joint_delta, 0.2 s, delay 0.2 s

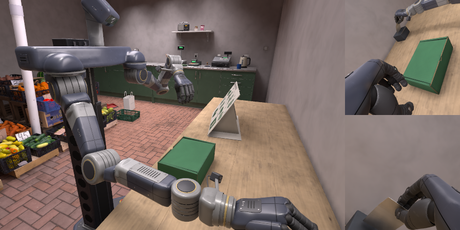R joints 22 51 -17 43 101 -11 -88, 812 -336 160, 82 0 -57, 57 1 82, 0, tips 15 41 123, 20 53 125, 4 53 125, -12 50 121, -28 49 110. L joints 84 69 -57 130 96 -81 -3, 356 201 241, 13 -13 -98, -70 70 -18, 30, tips 15 -24 124, 21 -70 125, 4 -69 125, -13 -70 122, -28 -72 110. Torso joints 559. Base. Camera 679 -666 503, -37 86 -34, 92 40 1

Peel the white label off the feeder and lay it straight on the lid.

R592551268546299567896500t500506498i500496498m500497498r500500500 L501499499500499500499499i500500499m500500500l500500500
